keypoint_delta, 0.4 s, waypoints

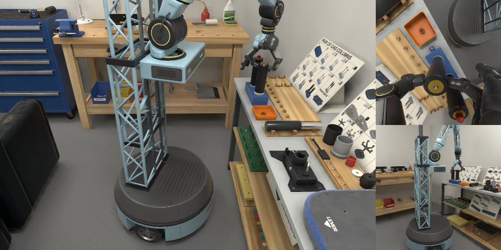R 377 502 1285, 1 100 0, -83 1 55, 43, tips 0 -39 162, 30 94 176, 0 27 157, -30 94 176. Base. Camera 1450, 0 55 84, 100 -1 0

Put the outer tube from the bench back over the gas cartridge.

R500506500488500508512500492t500513495m500482492 B500500500
